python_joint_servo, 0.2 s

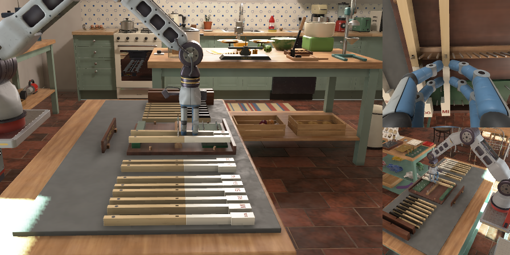R joints 2 45 89 0 47 -92, 906 -27 882, -1 0 -100, 0 100 0, 8, tips 18 -12 146, 18 12 146, -18 12 146, -18 -12 146. Torso joints 409. Base. Camera 866 -1240 1286, 4 95 -31, 100 -4 1
arm.servo_j([0.043, 0.782, 1.546, -0.001, 0.829, -1.614])
arm.gripper.move(0.008)
arm.move_thumb(0.018, -0.012, 0.146)
arm.move_index(0.018, 0.012, 0.146)
arm.move_middle(-0.018, 0.012, 0.146)
arm.move_ring(-0.018, -0.012, 0.146)
torso.move(0.409)
base.move(0.000, 0.000, 0.000)

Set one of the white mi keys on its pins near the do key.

arm.servo_j([0.043, 0.782, 1.546, -0.001, 0.827, -1.614])
arm.gripper.move(0.010)
arm.move_thumb(0.018, -0.013, 0.146)
arm.move_index(0.018, 0.013, 0.146)
arm.move_middle(-0.018, 0.013, 0.146)
